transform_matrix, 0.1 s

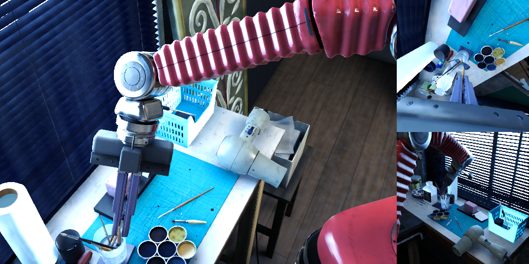R 168 614 989, -43 33 -84, -35 -92 -18, 5. Camera -236 593 1631, 66 -20 -72, -29 -96 0
matrix: 0.832 -0.351 -0.430 0.168 -0.215 -0.918 0.333 0.614 -0.512 -0.185 -0.839 0.989; gripper: 0.005

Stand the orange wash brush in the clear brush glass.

matrix: 0.837 -0.349 -0.421 0.171 -0.213 -0.917 0.338 0.614 -0.504 -0.194 -0.842 0.984; gripper: 0.000
